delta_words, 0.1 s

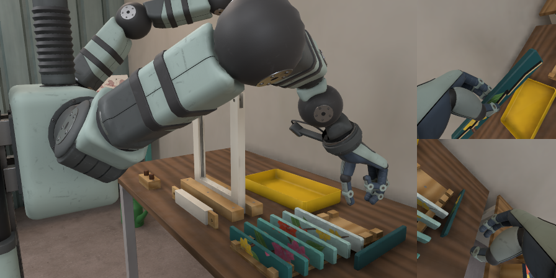R 273 251 624, 0 100 -1, 97 0 24, 28, tips 13 19 104, 20 59 105, 6 59 105, -9 34 55. L 180 47 1020, -1 100 1, -96 -1 -28, 6, tips 12 -28 105, 20 -46 105, 5 -46 105, -8 -35 49. Base. Camera 422, -1 21 98, 100 3 0

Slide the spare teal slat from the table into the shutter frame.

R right 13 down 2 away 13 cw 9 open 1t500500500i500500500m500500500r500500500 L right 20 down 35 away 31 cw 8 close 6t500492498i499503499m500503499r500500500 B500500500
